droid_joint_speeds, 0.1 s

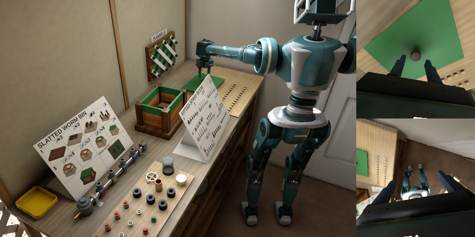R joints 144 25 -113 88 -43 96 -124, 404 -103 1332, 0 0 -100, 0 -100 0, 110. L joints 85 66 -105 77 -87 71 24, 472 471 942, -1 0 -100, 23 -97 0, 50. Torso joints 491. Base. Camera -1241 632 1835, 80 1 -59, 1 -100 -1

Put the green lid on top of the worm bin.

[0.00, 0.00, 0.00, 0.00, 0.00, 0.00, 0.00, 0.00, -0.05, -0.02, 0.00, -0.03, 0.00, -0.05, -0.01, 0.55, 0.000, 0.000, 0.000, 0.00]
